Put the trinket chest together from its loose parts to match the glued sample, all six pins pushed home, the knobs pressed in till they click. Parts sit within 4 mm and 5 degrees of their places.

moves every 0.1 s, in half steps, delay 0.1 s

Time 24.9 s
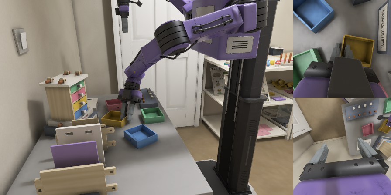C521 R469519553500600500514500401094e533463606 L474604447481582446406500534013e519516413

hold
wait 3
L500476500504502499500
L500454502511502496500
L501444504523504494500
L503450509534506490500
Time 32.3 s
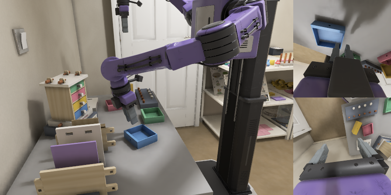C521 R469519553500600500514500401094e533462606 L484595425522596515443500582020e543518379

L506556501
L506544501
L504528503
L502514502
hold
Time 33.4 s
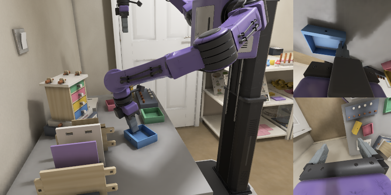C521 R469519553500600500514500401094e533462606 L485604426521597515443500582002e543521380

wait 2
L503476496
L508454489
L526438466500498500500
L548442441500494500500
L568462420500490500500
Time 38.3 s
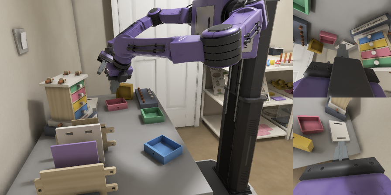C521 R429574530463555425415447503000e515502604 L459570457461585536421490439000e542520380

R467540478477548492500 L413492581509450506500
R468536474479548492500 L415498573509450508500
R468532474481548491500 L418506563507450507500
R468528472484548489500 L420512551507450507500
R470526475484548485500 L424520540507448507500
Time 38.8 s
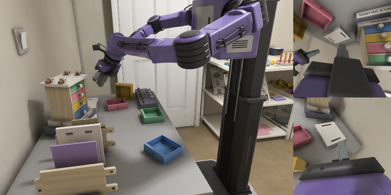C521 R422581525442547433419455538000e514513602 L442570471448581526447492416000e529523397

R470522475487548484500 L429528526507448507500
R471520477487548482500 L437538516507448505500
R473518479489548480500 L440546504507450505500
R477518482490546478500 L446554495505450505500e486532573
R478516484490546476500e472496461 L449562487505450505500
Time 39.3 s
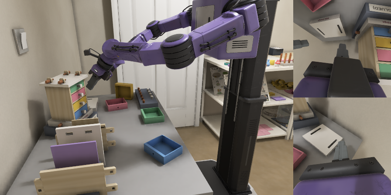C521 R416585521429551451432470566000e511519597 L428577475439578510479496402000e523527412

R480516488492544474500e472488461 L455568480505448505500
R481514491492544472500e469484456 L460574475505450505500
R485514493492544472500e473488457 L467576476504458503500
R491514494492544472500 L477572482504468503500
R492514499492544472500 L488554490
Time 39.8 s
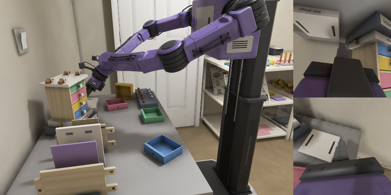C521 R413589519428562469451485586000e506517589 L420591472436577493511500401000e522533427

R496514499492544472500 L495534495
R498512502492544472500 L499516496
R502514500492542474500
R502522498491538478500
R505530497493530483500
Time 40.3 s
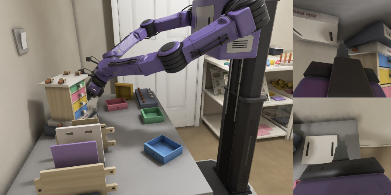C521 R412592519433573486477497597000e502516581 L420596471436576491514500401000e522534430

R505528497496520487500
R503520496499510494500
R500510498
hold
hold
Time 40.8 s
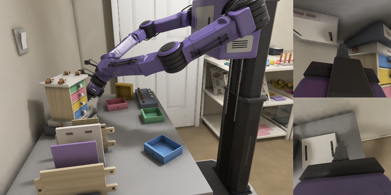C521 R413596518436577491486500599000e501518577 L420596471436576491514500401000e522534430

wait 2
R501514496 L499512504
R501526492 L499526506
R502538488 L498536510
R502538488 L499540508
R502538490 L499536508
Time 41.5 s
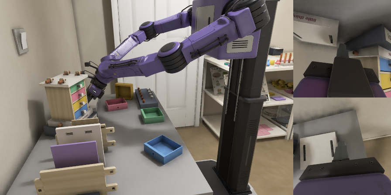C521 R413600517436577491485500599000e501521574 L419600472436577491514500401000e523535434

R501532492 L501532506
R501522492 L501520508
R502512490 L500512510
R502502490 L498504510
R502500490 L498500510
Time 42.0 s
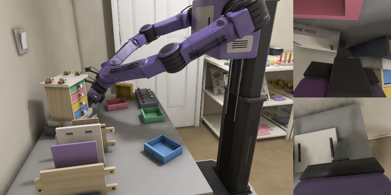C521 R413605515436577491486500599000e501523571 L419605474436576491514500401000e523536439

R501500492
hold
L499498506500500500500
hold
hold
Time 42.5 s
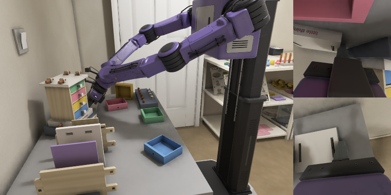C521 R413605515436577491486500599000e501523571 L419605474436577490515500401000e523535441

hold
hold
R512480492 L510478504
R522458490498498500500 L520458499502500500500
R539434482 L540434493
R555424475498496500500 L557424487502498500500
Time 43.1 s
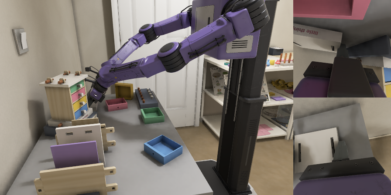C521 R414602514436577491486500599000e501520574 L420602474437577490515499401000e523535433

R568424467 L573424478
R576430460498494500500 L582430473502496500500
R581442453 L585442464e522488394
R582452445498494500500 L586452458502496500500e529490399
R586466437 L588466450e536492405
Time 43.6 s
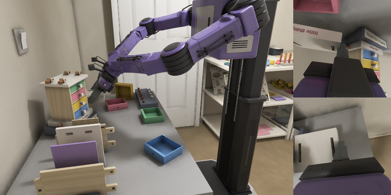C521 R428588508436576490484500599000e501512580 L435588468437576488517500402000e525532411

R585476431498494500500 L589476444e542492408
R583490427 L588490438500498500500
R580500422498494500500 L584502433500496498500
R577510418 L579512430
R573518417498494500500 L575520428502496500500
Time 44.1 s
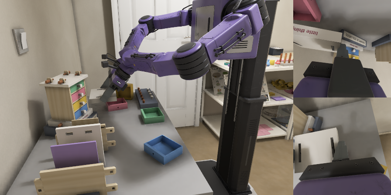C521 R444585495437576488481500598000e500511575 L452585456437576487520499402000e535531393

R569526414 L571528427
R565532414 L568534424502498500500
R561540413498496500500 L564538424
R557544414 L559544425502498500500
R555550416498494500500 L555550426500498500500e570504455
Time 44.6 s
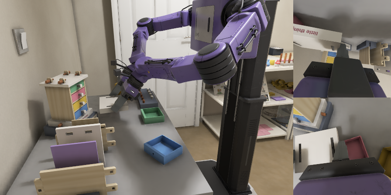C521 R456592480437577487479500598000e498516561 L465592440437577486522500402000e548530380

R550554421 L552556432500496500500
R540556434 L540556446
R528552452 L529552462
R517538470 L515538482
R511524484 L507524495
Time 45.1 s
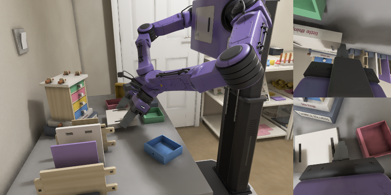C521 R464603467437577486478500597000e500523549 L474603427437576484524499403000e558532375

hold
hold
hold
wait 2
R501490504 L503488496
R498476512500498498500 L506478489
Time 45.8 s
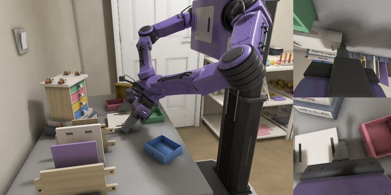C521 R465605466437576486478500597000e501524549 L474605427437576484524499403000e558532375

R497456518503496496500 L507458483503502496500
R496442522505492493500 L509450483504502489500
R502444525513484486500 L510456490508502477500
R508452528517476481500 L512470498510504465520
R515462533522470475500 L517484507511504457500
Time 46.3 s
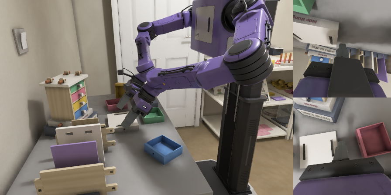C521 R465596470442580485472497596000e498516555 L476597424443581487523500403000e560526371

R521468542525468474500 L524488516512504455500
R530472550525468472500 L528490525514504454500
R539474559525468472500 L533488530514504454500
R544478566525466472500 L537486535514504454500e469496515
R548480573525466474500 L542484542512504453500
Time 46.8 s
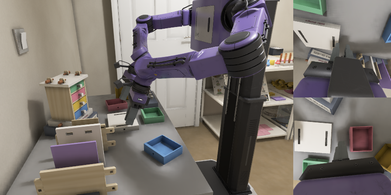C521 R470590479460591489451489586000e497507564 L481595428470595496520502402020e554522373

R553482580525466474500e507468556 L545484544512502451500
R559482585525466474500 L547482546510502451500
R560480589523466471500 L549480547510500453500
R563482594523464471500 L549480547510500453500
R562482600523464471500 L549480545508500453500
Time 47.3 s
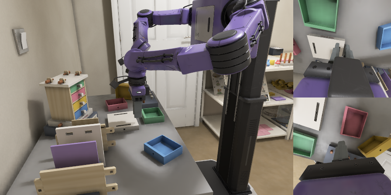C521 R481586495479598497429487570000e499500576 L490591437503600504520504402020e547522377

R564482604523464473500 L546482540508500451500
R561484610521464473500 L543486536506502450500
R560486616521464471500 L539492531506502452500
R557488619521464471500 L534498524506502452500
R553490617521466473500 L530506517506500454500
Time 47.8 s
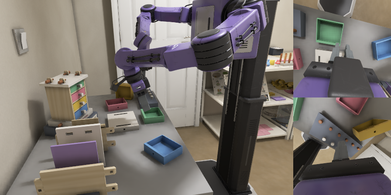C521 R493582516497600508412494548000e505493590 L499589444536593509520502402020e539522384

R538492586515476480500 L524518512505500460500
R522496550510486488500 L519528507503500470500
L513528504
L508522501501500492500
hold
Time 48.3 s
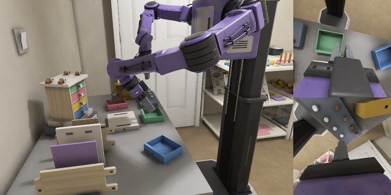C521 R499581529506599516406500535000e509491595 L503593446556582511520500402020e535524389

hold
hold
hold
hold
L506518499
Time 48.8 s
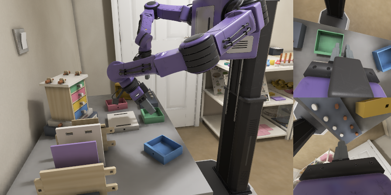C521 R499581530506598516406500535000e509491595 L503594446556582511520500402020e535524389

L512536500
L518552501
L518554503
L514544502e509528506
L508528503
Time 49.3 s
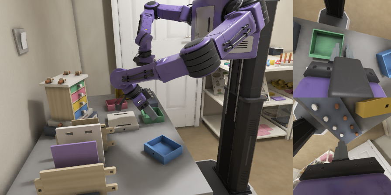C521 R499581530506598516406500535000e509491595 L506602447556582511520500402020e536529390

hold
L502504500
hold
hold
hold
L500500500500500500480
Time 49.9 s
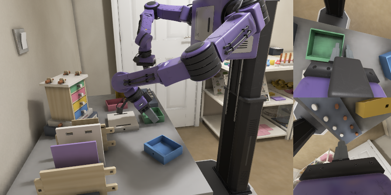C521 R499581530506598516406500535000e509491595 L507604447556582511520500402020e537530390

hold
hold
hold
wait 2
L500478500503504505500
L498458500505508509500
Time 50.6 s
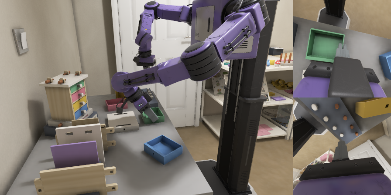C521 R499581530506598516406500535000e509491595 L507603447556582511520500402002e537530390

L496450501511518518500
L494458501514524525500
L493470503519530530500
L491478505521532534500
L491484507521532534500
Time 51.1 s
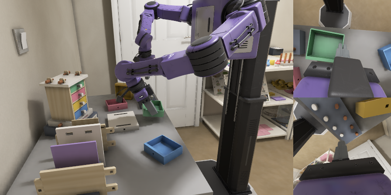C521 R499581530506598516406500535000e509491595 L505595447543589512503512401002e540525384

L490486509520532536500
L490490511520532536500
L490490512520532536500
L489492516520532536500
L486492520520532536500
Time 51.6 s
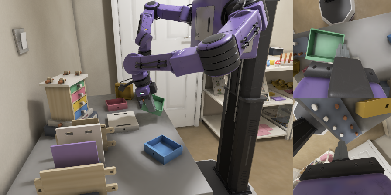C521 R499581530506598516406500535000e509491595 L503593449523596517476523406002e546524379

L486492524520530536500
L483490528520530536500
L480486533523530534500
L478482537523530534500
L475478542525530535500
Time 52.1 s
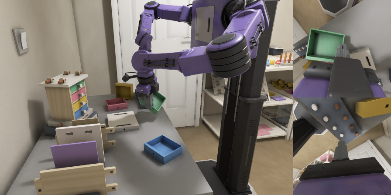C521 R499581530506598516406500535000e509491595 L500591455504596528451527417002e550524376

L472476546525530535500e515512496
L470474548525530535500e512516500
L468474547527530535500
L468478545527530533500
L471484542527532533500
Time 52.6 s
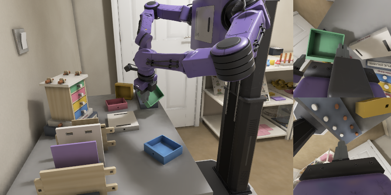C521 R499581530506598516406500535000e509491595 L494586464490589545428525435002e553527376

L474492536527532531500
L476500533527532531500
L481508529527530531500
L484516526527530531500
L486522522527532533500
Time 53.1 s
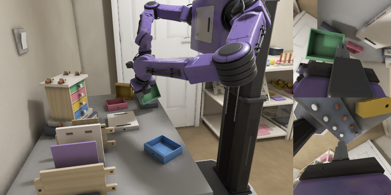C521 R499581530506598516406500535000e509491595 L489586471485576564411518457002e555531376

L486528520525532533500
L489534516525532533500
L491538515523530530500
L494542509520524526500
L499546508513518518500
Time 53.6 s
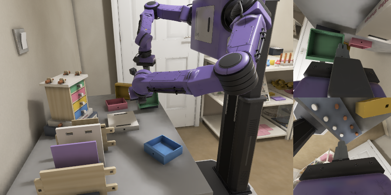C521 R499581530506598516406500535000e509491595 L487593475485560579402503479002e557538379

L499536504
L500522502
L500510500
hold
hold
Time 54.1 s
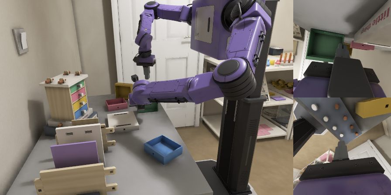C521 R499581530506598516406500535000e509491595 L487598475486557581401500483002e557541381

hold
L500500500500500500513
hold
L500500500
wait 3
L503486480
L507470459
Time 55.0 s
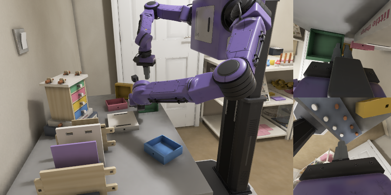C521 R499581530506598516406500535000e509491595 L487598475486557581401500483015e557541381

L505454436500492502500
L502446427499482506500
L493442420497470508500
L488442417494460509510e565446450
L482440416492454511500e564442456
